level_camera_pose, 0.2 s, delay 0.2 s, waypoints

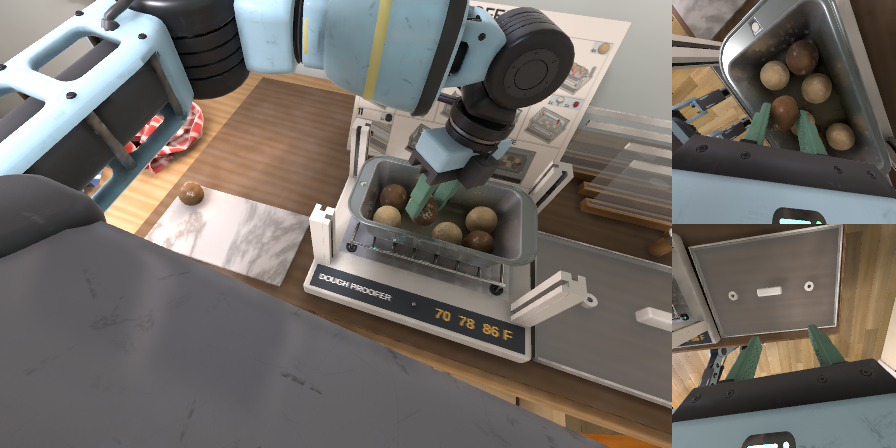R 510 290 65, 2 100 10, 97 0 -23, 66. L 133 360 270, -20 97 -11, 87 23 43, 37. Base. Head 24 57. Camera 504, 0 84 55, 100 0 0
R627573266502600510597500477066 L533590318480597489587523543037 B500500500 E500500

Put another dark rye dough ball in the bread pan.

R628572266502600509597500478066 L533597318480597489587523543036 E495499
